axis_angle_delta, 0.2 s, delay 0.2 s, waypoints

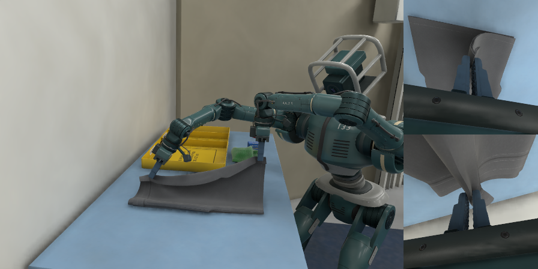R 678 -361 82, 41 -27 -87, 68 73 10, 8. L 364 -110 168, 2 1 -100, 72 70 2, 5. Base. Camera 1213 666 555, -58 -77 -26, -81 59 2

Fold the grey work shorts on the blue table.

right position: -0.7 -1.0 -1.2; rotation: 0.78 -0.40 0.49 4.4; gripper: 0.6
left position: -2.4 -3.2 -4.0; rotation: -0.62 0.78 0.01 0.6; gripper: 0.4
base: 0.0 0.0 0.0
